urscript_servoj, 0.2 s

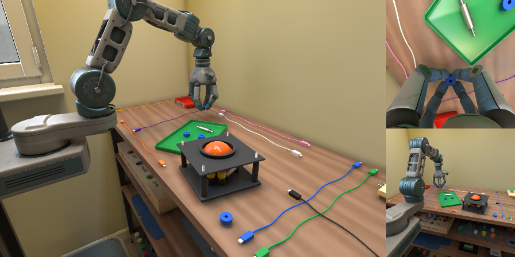R joints 13 -13 24 94 0 62 -118, 630 -39 64, -1 0 -100, -47 88 0, 19, tips 0 -18 157, 18 0 157, 0 19 157, -20 0 157. Torso joints 573. Base. Camera 95 -787 345, 50 78 -38, 83 -55 -3
servoj([0.2301, -0.2297, 0.4231, 1.6381, 0.0057, 1.0893, -2.0664])
rq_move(225)
set_thumb([0.000, -0.018, 0.157])
set_index([0.018, 0.000, 0.157])
set_middle([0.000, 0.019, 0.157])
set_ring([-0.020, 0.000, 0.157])
set_torso([0.573])
set_base([0.000, 0.000, 0.0000])

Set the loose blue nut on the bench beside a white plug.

servoj([0.1793, -0.2243, 0.5520, 1.5118, -0.0066, 1.0802, -2.0254])
rq_move(249)
set_thumb([0.000, -0.009, 0.152])
set_index([0.000, 0.001, 0.148])
set_middle([0.000, 0.001, 0.147])
set_ring([-0.002, 0.000, 0.148])
